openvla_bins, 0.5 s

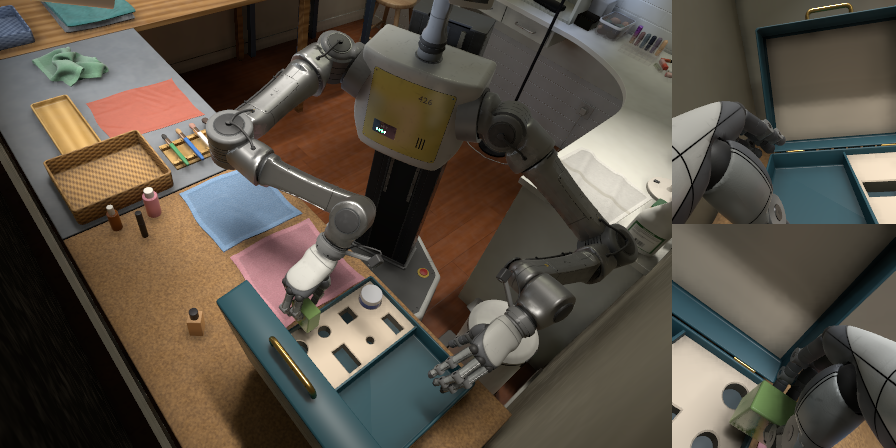R -64 175 999, -11 64 76, -76 44 -48, 29, tips 15 27 134, 26 72 135, 7 73 136, -11 47 60. L 219 269 943, -68 46 57, 44 -36 82, 104, tips 9 10 133, 25 -112 135, 6 -113 135, -11 -113 131. Base. Camera 1016, 11 -64 -76

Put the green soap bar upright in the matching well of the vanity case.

195 174 116 128 128 128 36 128 127 128 128 128 128 128 128 128 128 128 128 128 128 128 128 128 128 255 128 128 128 128 128 128 128 128 128 128 128 128 128 128 128
